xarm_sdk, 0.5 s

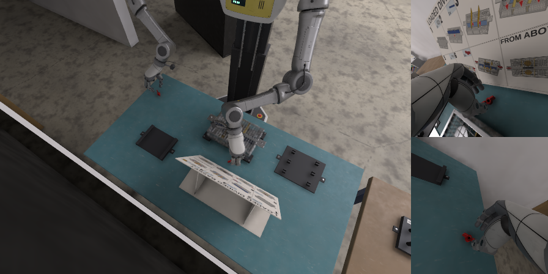R 424 -409 899, 0 1 -100, 79 -61 0, 32, tips 15 27 134, 26 75 135, 7 75 135, -11 44 72. L 673 153 898, 0 0 -100, -80 -60 0, 32, tips 15 -27 134, 26 -74 136, 7 -75 135, -11 -43 71. Base. Camera 1093 223 1843, -44 -22 -87, -39 92 -3
right.set_servo_cartesian([424.2, -408.6, 899.2, -179.8, -0.3, 52.3])
right.set_gripper_position(260)
right.move_thumb(14.6, 26.6, 134.0)
right.move_index(25.8, 74.5, 135.4)
right.move_middle(6.7, 74.5, 135.2)
right.move_ring(-10.7, 43.5, 71.5)
left.set_servo_cartesian([672.9, 153.5, 898.0, 179.9, 0.2, -53.4])
left.set_gripper_position(258)
left.move_thumb(14.7, -26.7, 134.0)
left.move_index(25.5, -74.4, 135.5)
left.move_middle(6.9, -74.6, 135.1)
left.move_ring(-10.7, -43.3, 71.4)
base.move(0.0, 0.0, 0.0)

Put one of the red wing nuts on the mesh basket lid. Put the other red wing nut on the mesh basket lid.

right.set_servo_cartesian([425.3, -407.5, 895.4, -179.8, -0.3, 52.1])
right.set_gripper_position(261)
right.move_thumb(14.2, 26.5, 133.9)
right.move_index(26.0, 74.4, 135.5)
right.move_middle(6.7, 74.7, 135.3)
right.move_ring(-10.7, 43.5, 72.3)
left.set_servo_cartesian([673.7, 153.5, 896.1, 179.9, 0.1, -53.4])
left.set_gripper_position(257)
left.move_thumb(14.5, -26.6, 134.0)
left.move_middle(6.9, -74.1, 135.2)
left.move_ring(-10.7, -43.6, 71.9)
